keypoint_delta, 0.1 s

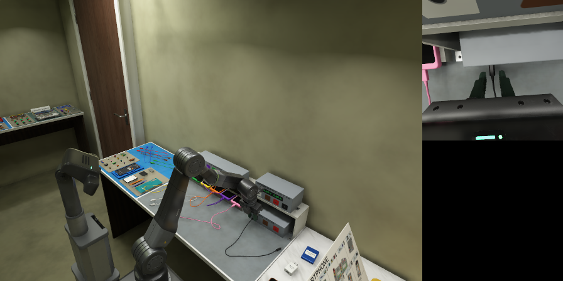R 232 964 1087, 20 96 21, 72 0 -70, 24. Base. Camera 1013, 0 43 90, 100 -1 0

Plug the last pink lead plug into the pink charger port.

R474479492490500502497500509
